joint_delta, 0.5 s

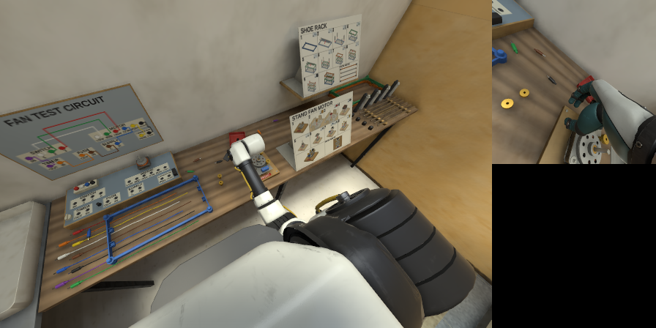R joints 10 2 99 2 -72 -1, 497 -240 903, 0 -1 -100, 100 3 0, 30, tips 15 24 124, 24 69 125, 7 69 126, -10 40 66, -21 39 60. Torso joints 459. Base. Head -29 55. Camera 54 -37 1553, 50 -28 -82, -49 -87 0

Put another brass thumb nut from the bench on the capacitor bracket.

R559541457778401119499t500500500i500500500m500500500r500500500l501500500 B500500500
